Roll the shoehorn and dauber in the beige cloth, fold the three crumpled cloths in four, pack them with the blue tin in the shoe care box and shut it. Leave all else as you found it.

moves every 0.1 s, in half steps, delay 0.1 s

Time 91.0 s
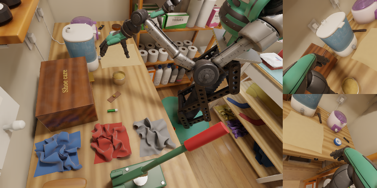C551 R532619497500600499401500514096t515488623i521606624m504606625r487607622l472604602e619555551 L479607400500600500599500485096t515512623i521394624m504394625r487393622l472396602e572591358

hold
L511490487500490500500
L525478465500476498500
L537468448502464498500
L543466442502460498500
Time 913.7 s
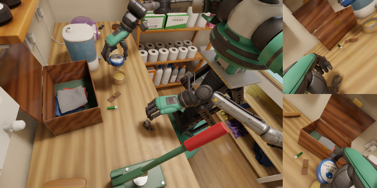C551 R482603381504600492410500456060t515508624i524584625m506582625r490543556l478542551e534573473 L529632336482598504598517506043t515483624i521424625m504424625r487423622l472422609e629587280

R512496412500492500500
R507496443498494500500
hold
R500500500
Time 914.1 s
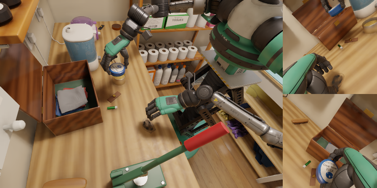C551 R484603368505600492412500452060t515508624i524584625m506582625r490543556l478542551e532573463 L529632335482598504598517506043t515483624i521424625m504424625r487423622l472422609e629587280

hold
hold
hold
hold
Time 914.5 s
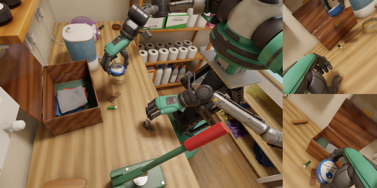C551 R484603369504600492412500452060t515508624i524584625m506582625r490543556l478542551e532573463 L530632336482598504598517506043t515483624i521424625m504424625r487423622l472422609e629587280

B504500502
B512501504
B522501507
R494504499502500500500 B530502510
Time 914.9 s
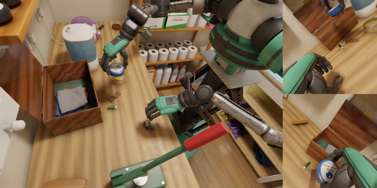C551 R482602367504600492412499452060t515508624i524584625m506582625r490543556l478542551e528573461 L527632334482598504598518507043t515483624i521424625m504424625r487423622l472422609e626587279

B536502512
B538502513
R500498498 B538502513
B535502512
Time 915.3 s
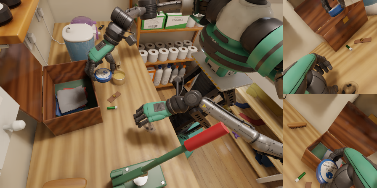C551 R467603356505600493414500449060t515508624i524584625m506582625r490543556l478542551e511573453 L514632325483598503598517510043t515483624i521424625m504424625r487423622l472422609e616587274

B530502510
B523501508
B515501506
hold
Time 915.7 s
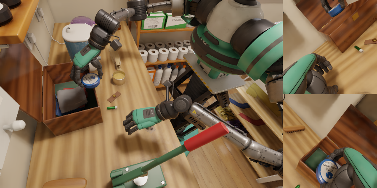C551 R459603349505600493416500446060t515508624i524584625m506582625r490543556l478542551e501573447 L506633319483598503598517512043t515483624i521424625m504424625r487423622l472422609e610587271

hold
hold
hold
hold
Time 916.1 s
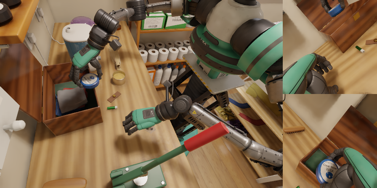C551 R460603349504600493416500446060t515508624i524584625m506582625r490543556l478542551e501573447 L507632319482598503598518512043t515483624i521424625m504424625r487423622l472422609e610587271

hold
hold
hold
hold
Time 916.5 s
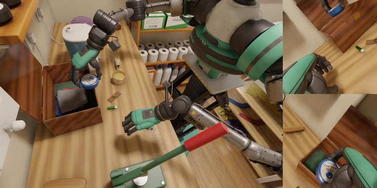C551 R459603349505600493416500446060t515508624i524584625m506582625r490543556l478542551e500573447 L507632319482598503598517512043t515483624i521424625m504424625r487423622l472422609e610587271

R480504478
R455512452500498500500
R442516437500496500500
R442516439
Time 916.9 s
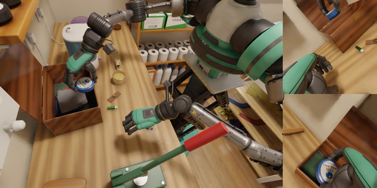C551 R452605342505600493416501445060t515508624i524584625m506582625r490543556l478542551e500572437 L507632319482598503598517513043t515483624i521424625m504424625r487423622l472422609e610587271

R451524452500498502500
R461534466
R463540473
R465542475
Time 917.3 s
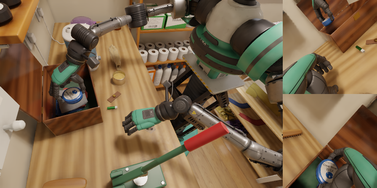C551 R444611334505600494417501444060t515508624i524584625m506582625r490543556l478542551e502572425 L507632319482598503598517512043t515483624i521424625m504424625r487423622l472422609e610587271

R476552482
R489560491
R496566498
R498564500
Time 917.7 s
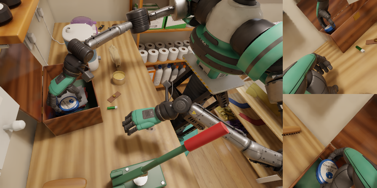C551 R440623331505600493417500445060t515508624i524584625m506582625r490543556l478542551e504575420 L507632319482598503598517513043t515483624i521424625m504424625r487423622l472422609e610587271

R498566500
R498560498
R498540500e505508493
hold
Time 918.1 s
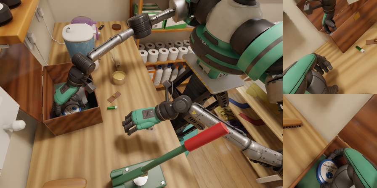C551 R440635331505600493417500445060t515508624i524584625m506582625r490543556l478542551e506579418 L507632319482598503598517513043t515483624i521424625m504424625r487423622l472422609e610587271

R500498500
hold
hold
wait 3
R498498500
